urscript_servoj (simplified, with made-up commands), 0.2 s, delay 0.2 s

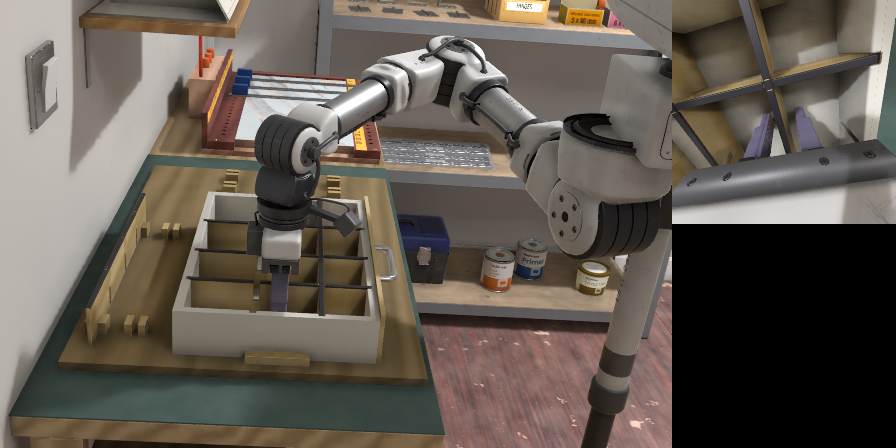R joints 67 104 -89 125 -78 82 55, 630 -21 41, 0 0 -100, -6 100 0, 30. Torso joints 608. Base. Camera 555 953 602, 1 -91 -41, -100 -4 7
servoj([1.1622, 1.8094, -1.5603, 2.1876, -1.3684, 1.4380, 0.9525])
rq_move(185)
set_torso([0.608])
set_base([0.000, 0.000, 0.0000])

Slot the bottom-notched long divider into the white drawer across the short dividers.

servoj([1.1737, 1.8799, -1.4196, 2.1282, -1.2308, 1.5269, 0.8845])
set_base([0.000, 0.000, 0.0004])
